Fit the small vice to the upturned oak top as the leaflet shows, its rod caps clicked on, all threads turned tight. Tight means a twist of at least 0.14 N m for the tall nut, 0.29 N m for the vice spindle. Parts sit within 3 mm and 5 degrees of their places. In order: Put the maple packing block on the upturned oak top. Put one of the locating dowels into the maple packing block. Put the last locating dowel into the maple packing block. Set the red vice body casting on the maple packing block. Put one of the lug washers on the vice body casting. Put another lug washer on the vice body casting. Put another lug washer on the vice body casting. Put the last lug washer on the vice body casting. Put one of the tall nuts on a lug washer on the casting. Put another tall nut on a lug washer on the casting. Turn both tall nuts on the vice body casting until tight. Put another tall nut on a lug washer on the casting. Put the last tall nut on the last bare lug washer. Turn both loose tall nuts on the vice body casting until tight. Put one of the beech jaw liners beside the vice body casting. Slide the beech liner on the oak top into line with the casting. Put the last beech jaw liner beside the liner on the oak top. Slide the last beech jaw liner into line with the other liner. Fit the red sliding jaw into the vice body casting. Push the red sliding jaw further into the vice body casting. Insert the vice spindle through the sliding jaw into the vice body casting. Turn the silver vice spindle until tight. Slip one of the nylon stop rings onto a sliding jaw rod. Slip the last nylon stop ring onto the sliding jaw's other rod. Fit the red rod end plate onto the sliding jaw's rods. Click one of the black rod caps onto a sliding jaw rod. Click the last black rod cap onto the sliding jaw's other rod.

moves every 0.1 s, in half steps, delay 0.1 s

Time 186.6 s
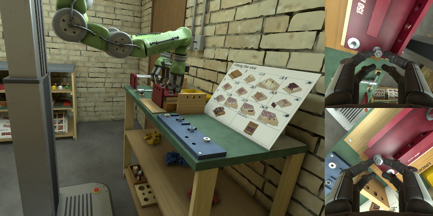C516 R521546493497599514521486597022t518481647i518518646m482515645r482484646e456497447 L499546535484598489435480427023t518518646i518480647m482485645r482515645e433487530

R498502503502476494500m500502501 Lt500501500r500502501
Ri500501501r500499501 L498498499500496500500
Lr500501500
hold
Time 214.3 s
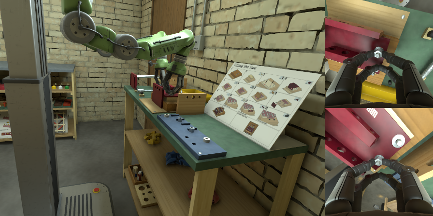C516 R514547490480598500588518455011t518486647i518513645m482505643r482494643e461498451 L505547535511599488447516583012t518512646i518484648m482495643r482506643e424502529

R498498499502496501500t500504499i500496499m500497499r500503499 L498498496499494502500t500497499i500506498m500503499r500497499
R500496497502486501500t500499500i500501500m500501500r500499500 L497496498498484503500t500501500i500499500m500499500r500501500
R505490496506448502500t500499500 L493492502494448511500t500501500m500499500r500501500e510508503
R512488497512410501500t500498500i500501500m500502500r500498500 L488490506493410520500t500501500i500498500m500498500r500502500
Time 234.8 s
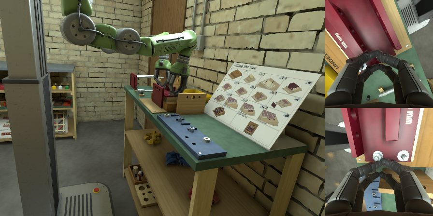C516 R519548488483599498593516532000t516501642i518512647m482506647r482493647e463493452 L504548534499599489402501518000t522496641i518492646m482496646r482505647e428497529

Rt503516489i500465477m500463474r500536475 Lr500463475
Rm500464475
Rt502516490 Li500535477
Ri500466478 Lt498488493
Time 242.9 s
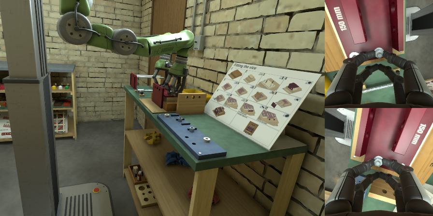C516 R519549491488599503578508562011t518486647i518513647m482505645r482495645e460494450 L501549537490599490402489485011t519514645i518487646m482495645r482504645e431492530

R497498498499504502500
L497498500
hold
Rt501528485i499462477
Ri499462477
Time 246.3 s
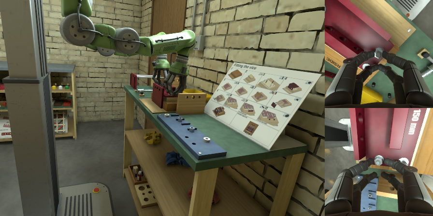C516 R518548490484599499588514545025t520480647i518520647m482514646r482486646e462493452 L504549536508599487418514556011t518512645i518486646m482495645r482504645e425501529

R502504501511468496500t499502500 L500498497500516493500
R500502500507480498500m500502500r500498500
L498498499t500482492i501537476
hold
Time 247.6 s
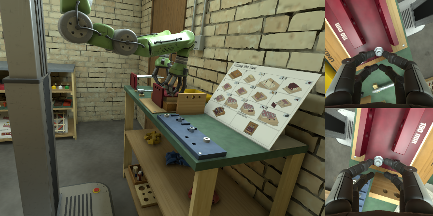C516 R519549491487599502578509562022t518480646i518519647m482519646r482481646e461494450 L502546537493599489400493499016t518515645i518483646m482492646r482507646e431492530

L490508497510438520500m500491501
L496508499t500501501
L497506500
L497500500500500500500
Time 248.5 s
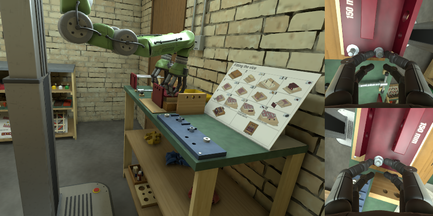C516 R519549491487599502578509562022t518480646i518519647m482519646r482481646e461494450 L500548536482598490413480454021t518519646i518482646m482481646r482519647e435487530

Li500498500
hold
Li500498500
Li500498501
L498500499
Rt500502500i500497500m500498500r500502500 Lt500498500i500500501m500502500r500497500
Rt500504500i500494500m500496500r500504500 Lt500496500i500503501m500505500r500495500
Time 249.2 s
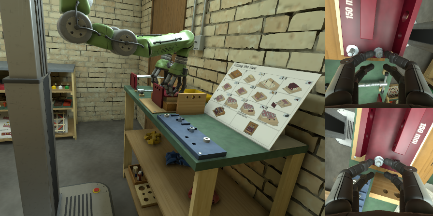C516 R519549491488599503578508562022t518481646i518519647m482519646r482481646e460494450 L500548536482598490413480454022t518519646i518482646m482481646r482519647e435487530

Rt500504500m500496500r500504500 Lt500496500i500504500r500495500
Rt500504500i500494499m500496500r500504500 Lt500496500i500504500m500505500r500495500
Rt500504500i500500499m500496500r500504500 Lt500501500i500505500m500505500r500495500
Rt500499500m500496500r500504500 Lt500501500m500505500r500495500
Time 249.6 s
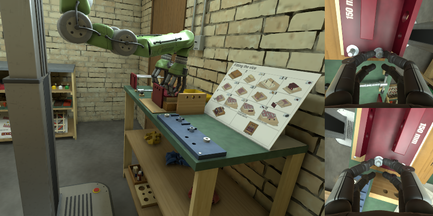C516 R519549491488599503578508562015t518484647i518515647m482515646r482485646e460494450 L500548536482598490413480454016t518516647i518484647m482486647r482513647e435487530

Rt500499500m500495500r500505500 Li500501500m500505500r500495500
Ri500499500m500495500r500505500 Lm500505500r500495500
Rm500495500r500505500 Lm500505500r500495500
Ri500499500m500495500r500505500 Lt500499500i500501500m500503500r500498500
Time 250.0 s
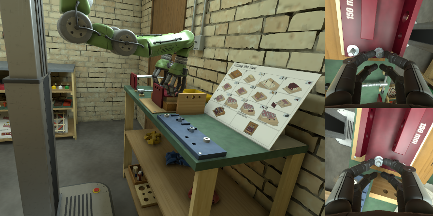C516 R519549491488599503578508562017t518484647i518516647m482511646r482489646e460494450 L500548536483598490413480454017t518517647i518485647m482491647r482509647e435487530

Rm500495500r500505500 Lt500489496i500515494m500513493r500486493
Rt500506498i500492497m500494497r500506497 Lt500480491i500528486m500525484r500474484
Rt500515493i500478490m500481489r500519489 Lt500474486i500537478m500534476r500466475
Rt500523488i500467481m500470479r500530479 Lt500475487m500532478r500467477
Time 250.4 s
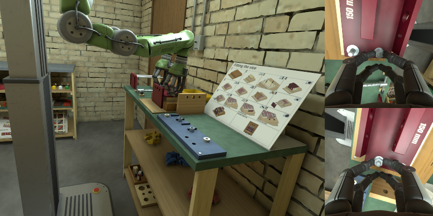C516 R519549491488599503578508562015t518484647i518516647m482507647r482493647e460494450 L500548536483598490413480454014t518515646i518485646m482495645r482505646e435487530

Rt500524487i500465479m500468478r500532478 L497500498
hold
hold
Ri500466480
hold
R498496499
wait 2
R497496498499506502500 L498500499498510499500
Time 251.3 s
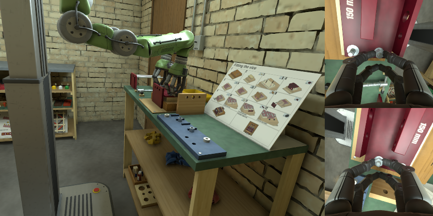C516 R519549491488599503578508562011t518487645i518513646m482505645r482495645e460494450 L500548536483598491413481454013t518514646i518486646m482495645r482505645e434487530

R497494498496512502500 L500500500496520495500
R497496498496516502500 L500502500496526492500
R497496498496516502500 L500502500496526492500
R497496498495516504500 L500500500495526494500e498516503
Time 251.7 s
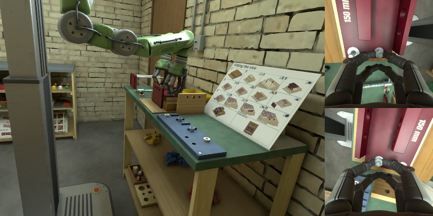C516 R519549491487599502583510556011t518487645i518513646m482505645r482495645e460494450 L501548536486599491408484465012t519514646i518486646m482495645r482505645e433489529

R497496498495516504500e508490506 L500500500495524494500
R497496498495516504500 L500500500496524492500
R497496498493516502500 L500500500496526492500
R495496496493516502500 L501500498496526492500
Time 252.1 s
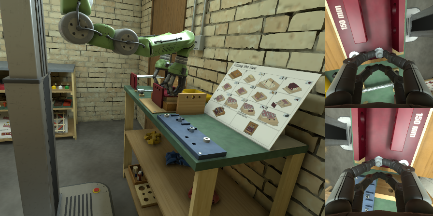C516 R518549491485599500588513546011t517486646i518514646m482505645r482495645e461493451 L501549536490599490402488482011t520514646i518487646m482495645r482505645e431492530

R495496496495516504500 L501500498496526492500
R495496496495518504500 L501500498497526490500
R495496496493518502500 L501500498499526492500
R495496496492518504500 L501498498499526492500
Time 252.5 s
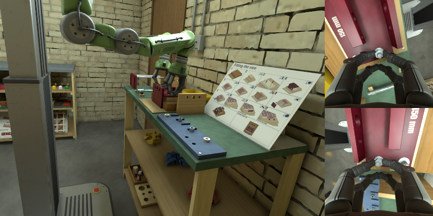C516 R518548491484599498592516535012t517486646i518514646m482505645r482495645e462493452 L502549537494599489400494501011t520513646i518487646m482495645r482505645e430494530

R495496496492518504500 L501498498500526490500
R495498496492518504500 L501498498498526489500
R495498496493518502500i499464479 L500498497498526489500
R496498495495518504500i499464478 L500498497499526492500t498477488i501536478
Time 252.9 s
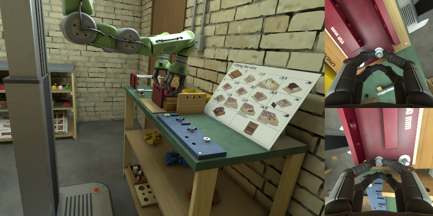C516 R517548491482598495595519524013t516486646i518515646m482505645r482495645e463493453 L503549537499599489402501519011t520513645i518486646m482495645r482505645e428496529

R496498495496516502500i498464478 L502498497499524492500i501536478
R498498493496512502500i498464478 L500498497499516494500t498478489i502537478
Ri498464478 Li502537478
Rt500523488i498464478 L500498497i502537478
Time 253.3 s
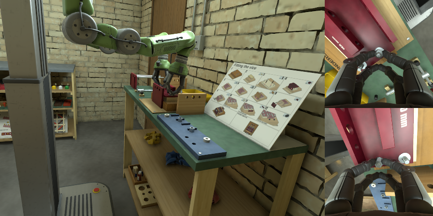C516 R517548491481598495597519514012t519487646i518515647m482505645r482495645e463493453 L503549536502599488406506534011t520513645i518486647m482495645r482505645e427498529

Ri498463478 Li502537477e504506501
Ri498464478 Li502537477
Ri498464478 Li502537477
Rt499517492i499471485m500476485r500524485 Li502537477
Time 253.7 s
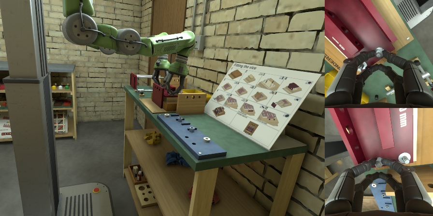C516 R517548491481598495597520513012t519487645i518515647m482505645r482495645e463493453 L504549536502599488406506534011t520513645i518486647m482495645r482505645e427499529

R499498492502496501500t500506498i500490496m500491496r500509496 Li502537477
R499498492502492501500t500499500i500501500m500501500r500499500 Lt498478489i503537477
R500496493504484501500t500499500i500501500m500501500r500499500 Li503537477
R503496492506476499500t500498500i500502500m500501500r500499500 Li503537476
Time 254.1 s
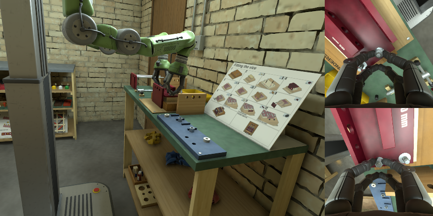C516 R517548491481598495597520517014t520486646i518516647m482506646r482494646e463493453 L503549536502599488406506534011t519513645i518486647m482495645r482505645e427498529

R504498495510470497500t500498500i500502500m500502500r500498500 Li503537476
R502500497510470497500t499495500i500504500m500506500r500494500e496498495 Li503537476
R501500498510472497500t499494500m500510501r500490501 Li503537476
R503502500511472496500t499496501i500501500m500510501r500490501 Li503537476
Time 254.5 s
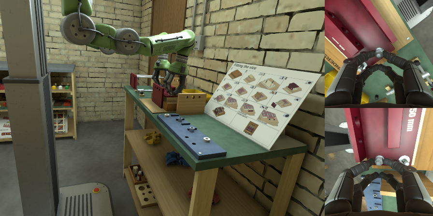C516 R518547490483599497592517535020t519483646i518519647m482509646r482491646e462493452 L503549536502599488406506534011t519513645i518486647m482495645r482505645e427498529

R503504500511472496500t500500501 Li503537476
R503504500508474496500t500502500 Li503537476
R500502500505482496500r500498500 Li503537476
Rm500501500 Li503537476
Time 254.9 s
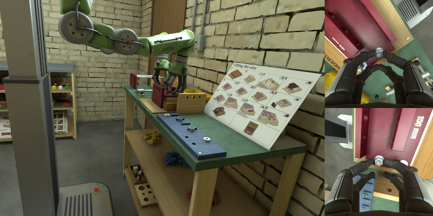C516 R519548491486599501584511554024t519480647i518520647m482518647r482482647e461494451 L504549536502599488406506534011t519513645i518486646m482495645r482505645e427498529

Li503537476
Li503538476
Li503538476
Li503538476
Li503537476
Li503537476
R498500499 Lt499479490i503538476
Li503538476
R498500499 Li503538476
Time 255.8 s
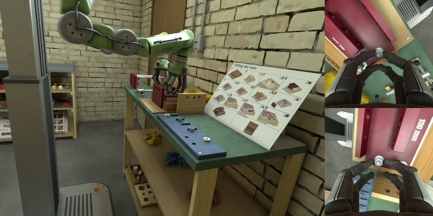C516 R519548491487599502582510556023t519481646i518520647m482519647r482481647e461494450 L504549536502599488406506534011t519513646i518487646m482495645r482505645e427498529

Li503537476
Lt499478489i503537476
Li504537476
Rt500504500i500494499m500495500r500505500 Li504537476
Li504537476
Rt500504500i500494500m500495500r500505500 Li504537476
Rt500504500i500495500m500495500r500505500 Li504537476
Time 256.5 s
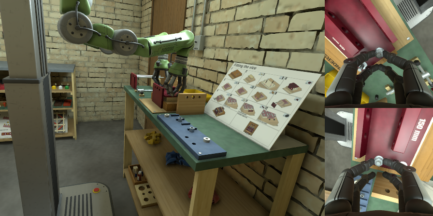C516 R519549491487599502582510556016t519484646i518516647m482515647r482484647e461494450 L504549536502599488406506534011t519513646i518487646m482495645r482505645e427498529

Rt499500500i500501500m500495500r500505500 Li504537476
Ri500501499m500495500r500505500 Li504537476
Rt500499500m500495500r500505500 Li504538476
Rm500495500r500505500 Li504538475
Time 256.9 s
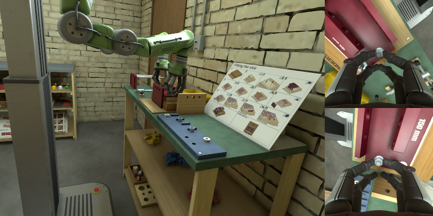C516 R519548491487599502582510556016t518484647i518516647m482510647r482490647e461494450 L504549536502599488406506534011t519513646i518487646m482495645r482505645e427498529

Rm500495500r500505500 Li504538475
Rt500506498i500493498m500493497r500507497 Li504538475
Rt500516493i500479491m500480489r500520489 Lt499479490i504538475
Rt500524488i500467482m500469479r500531479 Li504538475
Rt500525487i500465480m500467477r500533477 Li504538475
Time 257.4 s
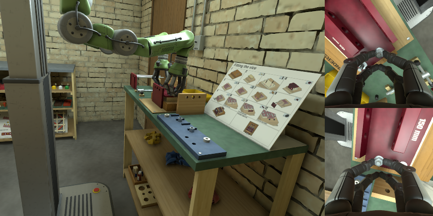C516 R519549491487599501582510556013t518486646i518515646m482506646r482494646e460494450 L504549536502599488406506534011t519513646i518487646m482495645r482505645e427498529

Li504538475
Li504538475
Li504538475
Li504538475
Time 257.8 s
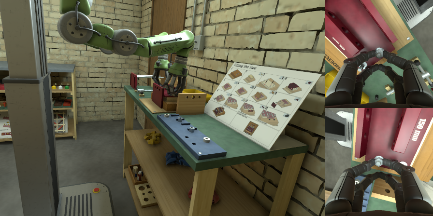C516 R519549491487599501582510556011t518487646i518514646m482505645r482495645e460494450 L504549536502599488406506534011t519513646i518487646m482495645r482505645e427498529

R498498499499506502500 Li504538475
R497498498496514505500 Li504538475
R497498498495520506500 Li504538475
R497498498494522505500 Li504538475
